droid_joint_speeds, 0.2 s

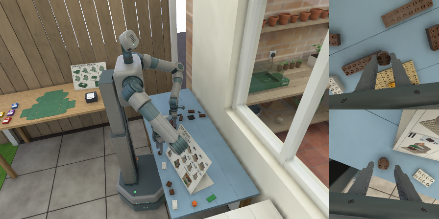R joints 48 38 -125 133 -158 79 -90, 200 -181 57, 0 0 -100, 42 -91 0, 49. L joints 64 25 -122 117 46 -68 103, 357 99 65, 1 0 -100, -8 -100 0, 30. Torso joints 888. Base. Camera 238 -1368 1358, 2 80 -60, 99 -7 -7

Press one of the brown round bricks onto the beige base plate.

[0.00, 0.00, 0.00, -0.02, 0.00, -0.01, 0.00, 0.62, -0.42, -0.26, 0.11, 0.33, -0.31, -0.60, 1.01, 1.00, 0.006, 0.000, 0.000, 0.00]
